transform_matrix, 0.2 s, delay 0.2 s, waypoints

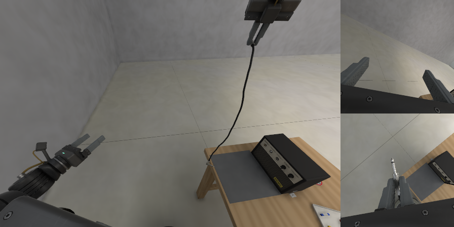R 667 -142 691, 42 -3 -91, -9 -100 0, 10. L 366 427 348, 98 -17 -7, -13 -93 34, 110. Base. Camera 132 21 765, 74 19 -65, 24 -97 0
right matrix: 0.902 -0.090 0.422 0.667 -0.084 -0.996 -0.034 -0.142 0.423 -0.004 -0.906 0.691; gripper: 0.010
left matrix: 0.121 -0.133 0.984 0.366 0.321 -0.932 -0.165 0.427 0.939 0.336 -0.070 0.348; gripper: 0.110
base: 0.000 0.000 0.000

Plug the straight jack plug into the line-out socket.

right matrix: 0.903 -0.098 0.418 0.667 -0.089 -0.995 -0.041 -0.142 0.420 0.000 -0.907 0.691; gripper: 0.000
left matrix: 0.121 -0.133 0.984 0.367 0.321 -0.932 -0.165 0.427 0.939 0.336 -0.070 0.348
base: 0.001 0.000 0.001
